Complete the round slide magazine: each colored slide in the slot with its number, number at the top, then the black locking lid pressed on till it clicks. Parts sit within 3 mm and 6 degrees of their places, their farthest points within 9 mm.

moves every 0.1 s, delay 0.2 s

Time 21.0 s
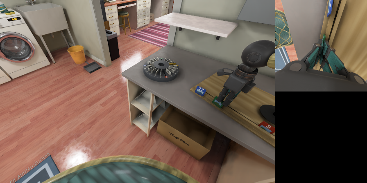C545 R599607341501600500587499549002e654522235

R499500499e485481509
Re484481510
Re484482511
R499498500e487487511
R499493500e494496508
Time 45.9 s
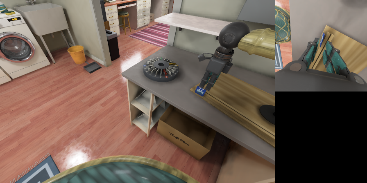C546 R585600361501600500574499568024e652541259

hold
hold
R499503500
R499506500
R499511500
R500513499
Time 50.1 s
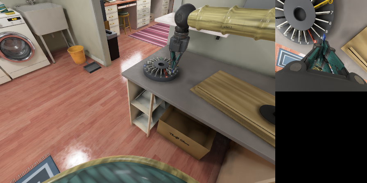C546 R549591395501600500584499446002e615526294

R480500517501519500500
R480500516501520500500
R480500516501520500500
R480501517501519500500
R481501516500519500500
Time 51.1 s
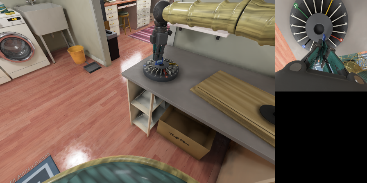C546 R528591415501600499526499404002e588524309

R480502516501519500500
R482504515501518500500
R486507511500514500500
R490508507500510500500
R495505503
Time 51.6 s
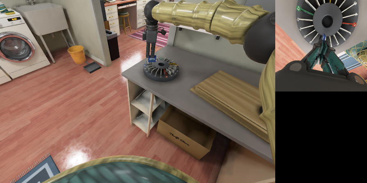C546 R519592424501600499490500400002e573527315

hold
hold
hold
hold
hold
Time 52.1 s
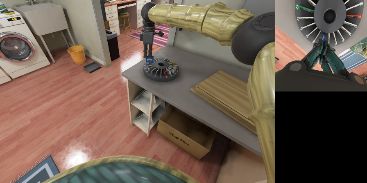C546 R516594426501600499481499402002e569529317

R500500498
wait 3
R500502498
R500504497499499500500
R500505497498499500500
R500506498
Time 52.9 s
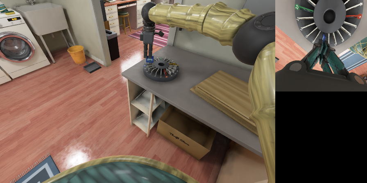C546 R516594426501600499482499402002e569528316

R501506498
R501506498
R501506499
R500506499
R499506499
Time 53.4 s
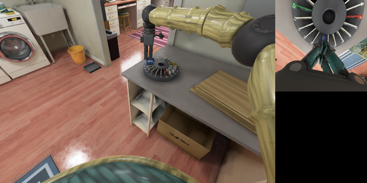C546 R517597425501600498482498402002e570530317

R499506498
R499507498
R500509498
R500501499
hold
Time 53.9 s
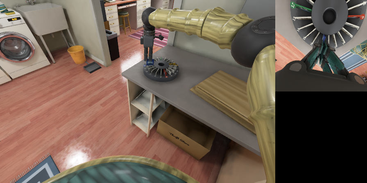C545 R517599426502600498483498402002e570531317

hold
hold
hold
hold
R499500499
R499499499500500501500
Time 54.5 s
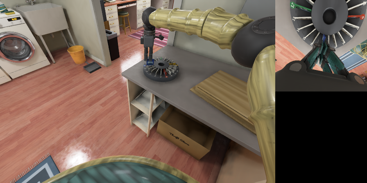C546 R517599426501600497482498402002e570531317

R499498499
hold
R498500499
R498503499
R499505499
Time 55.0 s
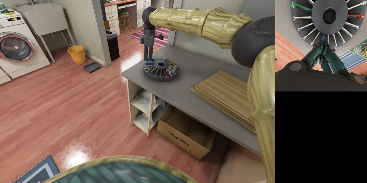C546 R517598426500600497483497402002e570531317

R500506498
R500506498
R500506499
R499507499
R499507499
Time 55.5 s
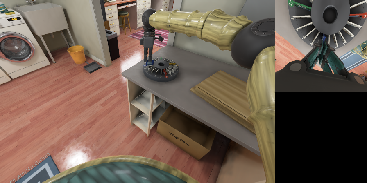C546 R516601426500600498482498402002e571532317

R499506499
R500505499
R500506499
R500506499
R499506498
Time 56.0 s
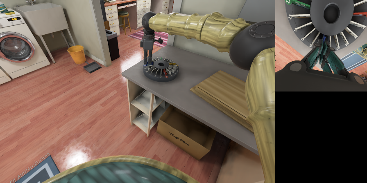C546 R516604426500600497483497402002e571533318

R499506498
R500506499
R500506499
R499505499
R499504499
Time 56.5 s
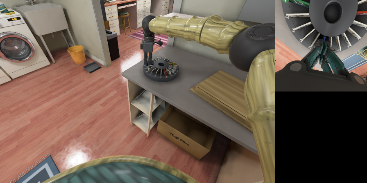C546 R516607426500600497483497402002e571535318

hold
hold
R500501499
hold
hold
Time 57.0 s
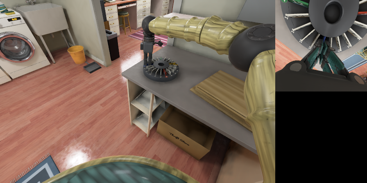C545 R516608426500600498483498402002e571535319

hold
hold
hold
hold
hold
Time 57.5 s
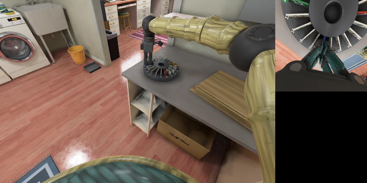C546 R517608426500600497483497402002e571535318

hold
R499502499500500500510
R499502499500500500503
R499501499
R499496499
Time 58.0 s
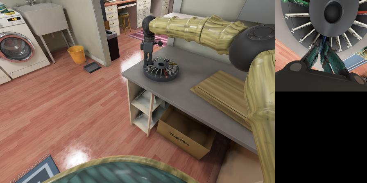C546 R516608426500600497483497402014e571535318

R499492498
R501484498
R503476497
R508475493
R516480487
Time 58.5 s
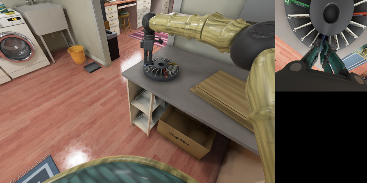C546 R517603425500600497483497402008e571533318

R528488480
R538495473500500500540
R543499469500500500540
R545500467500499500540
R546500467500499500528
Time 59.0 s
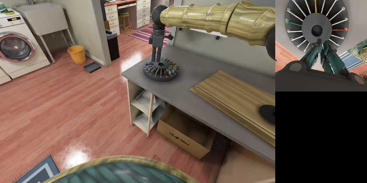C546 R530596415500600498483498402016e584525310

R546500467500500500500
R546501467
R546500467
R546500467
R546500467
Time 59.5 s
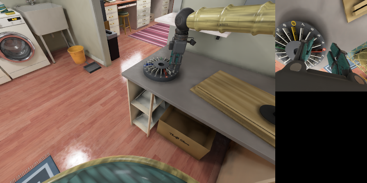C546 R555596398500600499483499401054e609518293

R546501467
R545500468e535510472
R545500468e534511470
R546501467500500500500e531511470
R546500467e529510469
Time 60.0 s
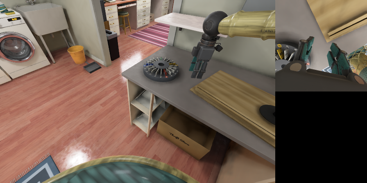C545 R579596380500600499483499401054e630516274

R546500468e527511469
R545500468500500499500e525512470
R545500467
R545499467
R545500468
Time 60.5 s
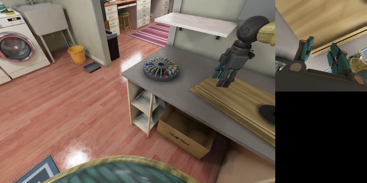C546 R604596362500600500483500401054e645518251

R545501468
R545500468e518517470
R545499468
R545500467
R544500468
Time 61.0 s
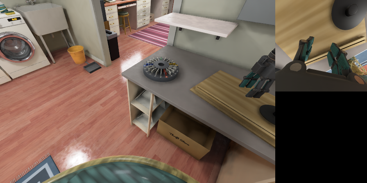C545 R629595345500600500483500401054e656522228

R544501468500500499500
R539503472e510517479
R531506477500500500500
R521512485
R511517492
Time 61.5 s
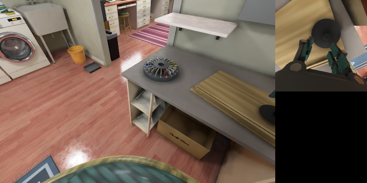C545 R651596328500600500483500401054e662529207

R503517496
R500512499
R499506500
hold
R499501499
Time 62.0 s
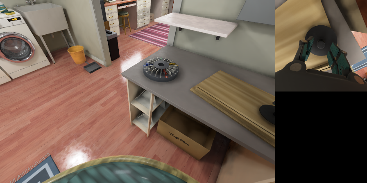C545 R656604325500600500484500401054e664533202

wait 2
R499501500
R499503500
R499507499
R499512499
R499515499
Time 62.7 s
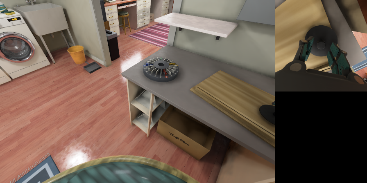C545 R656605325500600500484500401054e665533202

R499515500
R499512499
R498508499
R499504499
hold
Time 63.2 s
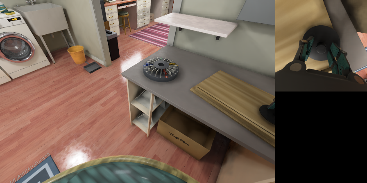C546 R656612325500600500484500401054e665535203

R499500500
R498500500500500500460
R499500500500500500460
R499500499500500499460
R499500499500500499460
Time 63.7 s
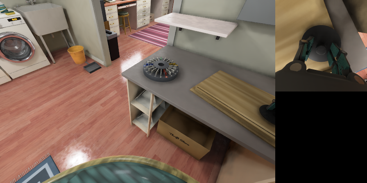C545 R656613325500600500483500401054e665536203

hold
hold
R499499499
R499495499
R499488500
R498478500
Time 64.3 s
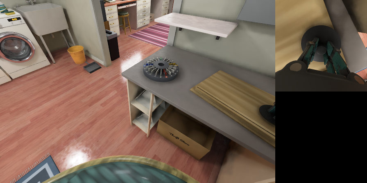C545 R656613325501600500484500401027e665536203

R496470502
R489470508e496493519
R480476515
R470486523
R461493529
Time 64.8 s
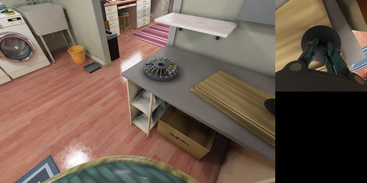C545 R654601326501600500484500401027e664531204

R456498533
R455500534
R455501534e486498554
R455500535
R455500535
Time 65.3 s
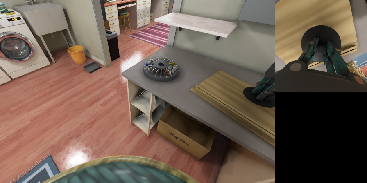C546 R634597342501600499484499401027e658523223

R454500534
R454500534
R456500534e478506552
R456500534
R455500534
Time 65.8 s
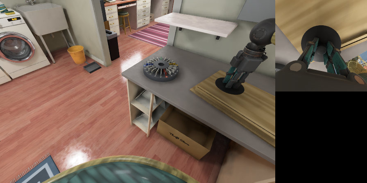C545 R611597362501600499484500401027e648519247

R454500535
R454500535
R455500534
R456500534
R455500534
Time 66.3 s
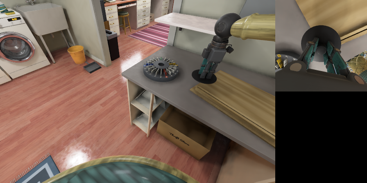C546 R587597382501600499483499401027e633518270

R455501534e464519544
R455500534
R456500535
R455500535
R456501533
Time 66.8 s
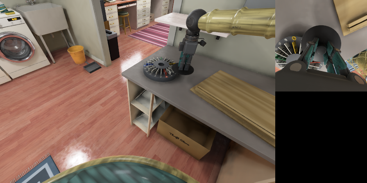C546 R563597401501600499484499401027e614520291

R461501530
R467502525
R477504517
R487505509
R495503503
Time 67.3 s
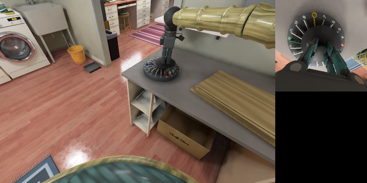C546 R542597419501600499484499401027e592526308

R499501500
hold
hold
R500502499
R501504499500500501500
R501505499
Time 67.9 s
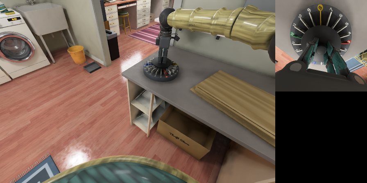C546 R539599422501600500484500401027e588528310

R500505499
R499505499
R499506499
R499507499
R499507499
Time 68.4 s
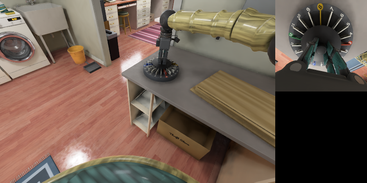C546 R539601422500600500484500401027e589529310

R499508499
R500511499
R500515499
R500518499
R500520499
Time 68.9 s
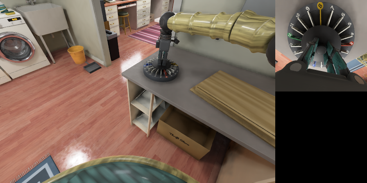C545 R539603422500600500484500401027e589530311

R500521499
hold
hold
R500516499
R500510499
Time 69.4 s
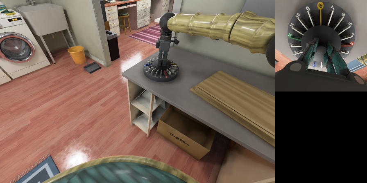C545 R539603423500600501484501401028e589530312

R500506499
R500502499
R500501499
R500500499
hold
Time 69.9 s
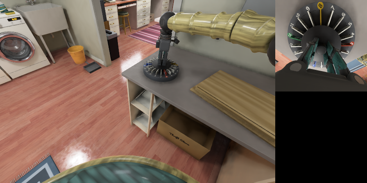C545 R539603422500600501484501401028e589530311

hold
hold
hold
R500500499500500500526
hold
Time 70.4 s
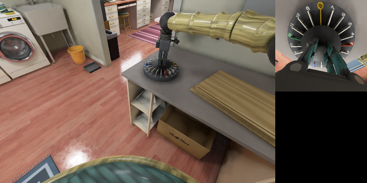C546 R539603422500600501484501401028e589530310

hold
hold
R499498499
R499494499
R499486499
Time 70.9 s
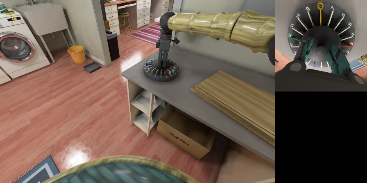C546 R539603422500600500484500401054e589530310

R499477499
R499468499
R499460499
R500459499
R500464499
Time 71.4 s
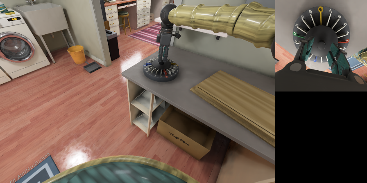C546 R539593422500600500484500401054e588526309

R500474499
R499484499
R499491499
hold
hold
